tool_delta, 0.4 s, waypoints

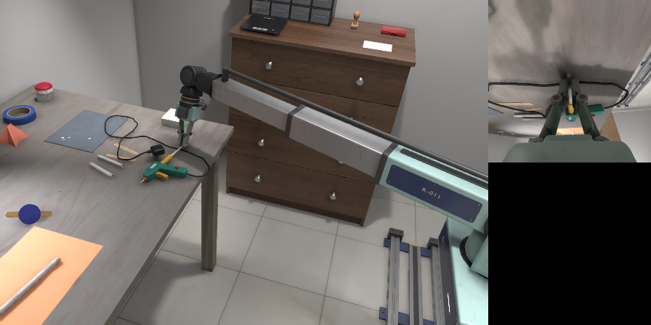R -162 828 1257, -15 94 -30, 90 0 -43, 6. Base. Camera 855, 3 58 81, 100 -6 0

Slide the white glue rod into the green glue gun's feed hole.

R491500504500500500494 B500500500
